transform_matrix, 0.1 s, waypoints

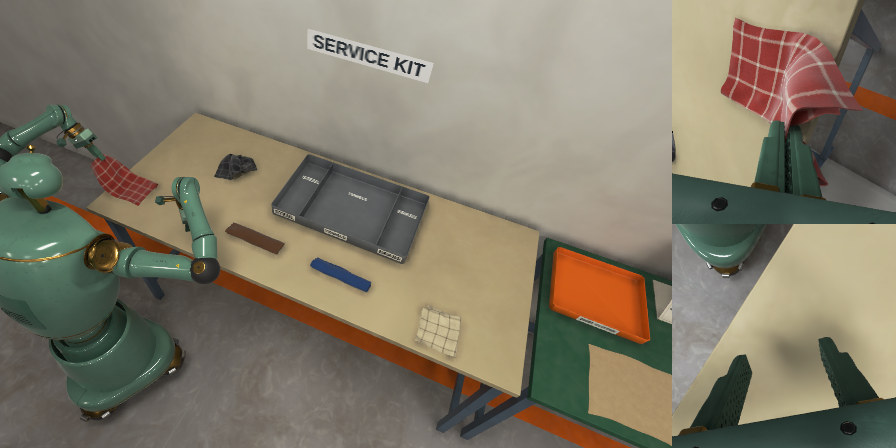R 395 -312 114, -1 26 -97, 71 68 18, 60. L 533 188 131, 0 -52 -86, 1 86 -52, 2. Base. Camera -287 -1095 1287, 60 17 -78, 35 -93 7
right matrix: -0.707 0.707 -0.006 0.395 0.681 0.684 0.261 -0.312 0.189 0.181 -0.965 0.114; gripper: 0.060
left matrix: -1.000 0.006 0.002 0.533 0.004 0.857 -0.515 0.188 -0.005 -0.515 -0.857 0.131; gripper: 0.002
base: 0.000 0.000 0.000

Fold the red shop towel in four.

right matrix: -0.700 0.714 -0.008 0.395 0.688 0.678 0.259 -0.312 0.190 0.176 -0.966 0.114
left matrix: -1.000 0.005 0.001 0.533 0.004 0.886 -0.464 0.188 -0.003 -0.464 -0.886 0.140; gripper: 0.000
